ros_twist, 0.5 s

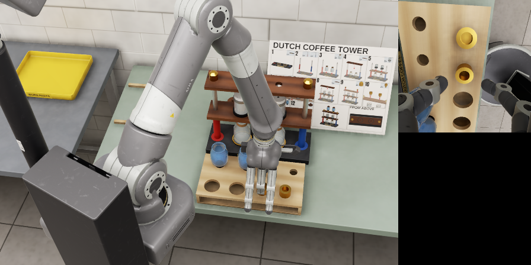R 441 -126 118, 0 0 -100, -92 -39 0, 54, tips 0 -39 176, 30 120 161, 0 37 178, -30 122 159. Base. Camera -469 -606 1451, 53 42 -74, 55 -83 -7

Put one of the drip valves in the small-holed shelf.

twist: {linear: {x: -0.002, y: 0.002, z: -0.074}, angular: {x: 0.00, y: 0.00, z: 0.00}}
gripper: {position: 0.041}
thumb: {thumb_x: 0.000, thumb_y: 0.016, thumb_z: 0.000}
index: {index_x: 0.000, index_y: 0.000, index_z: 0.000}
middle: {middle_x: 0.000, middle_y: -0.013, middle_z: 0.000}
ring: {ring_x: 0.000, ring_y: -0.002, ring_z: 0.002}
cmd_vel: {linear: {x: 0.000, y: 0.000}, angular: {z: 0.000}}
